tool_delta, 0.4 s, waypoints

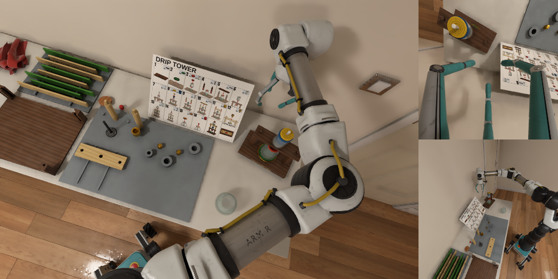R 295 693 446, -1 100 1, -84 -1 55, 72, tips 0 -43 200, 36 21 199, -36 21 199. Base. Camera 1001, 10 92 37, 99 -10 0

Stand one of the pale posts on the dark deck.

R580626532500500454501i500500500m500500500
